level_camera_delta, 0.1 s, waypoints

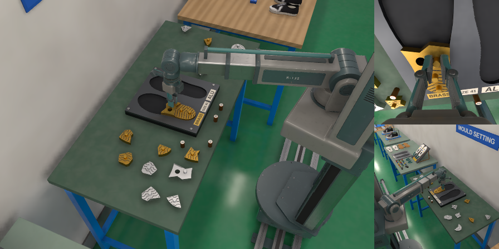R -69 1095 974, -1 100 -1, 54 2 84, 13. Base. Camera 2009, 0 79 61, 100 1 0

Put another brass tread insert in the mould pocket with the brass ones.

R501505500500500500487 B500500500
